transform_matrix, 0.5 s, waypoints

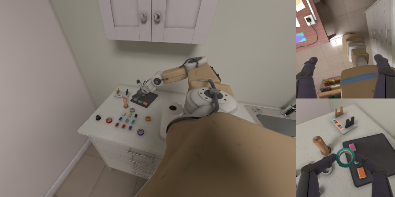R 460 -614 112, 65 -23 -72, -34 -94 0, 38, tips 0 -28 146, 0 27 146. L 304 166 455, 0 0 -100, 0 -100 0, 126, tips 0 75 146, 0 -74 147. Base. Head -61 38. Camera 57 -78 611, 38 -68 -62, -87 -49 0
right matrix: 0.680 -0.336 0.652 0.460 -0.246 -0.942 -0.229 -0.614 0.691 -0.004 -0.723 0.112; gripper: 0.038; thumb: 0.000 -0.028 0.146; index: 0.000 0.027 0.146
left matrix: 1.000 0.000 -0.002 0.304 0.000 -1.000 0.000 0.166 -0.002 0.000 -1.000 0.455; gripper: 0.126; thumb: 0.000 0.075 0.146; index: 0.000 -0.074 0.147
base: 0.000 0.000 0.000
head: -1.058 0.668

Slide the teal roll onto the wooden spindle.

right matrix: 0.663 -0.395 0.636 0.535 -0.290 -0.919 -0.268 -0.556 0.690 -0.006 -0.724 0.129; gripper: 0.023; thumb: 0.000 -0.018 0.143; index: 0.000 0.013 0.142
left matrix: 1.000 0.000 0.000 0.304 0.000 -1.000 -0.002 0.166 0.000 0.002 -1.000 0.456
base: 0.000 0.000 0.001
head: -1.056 0.668
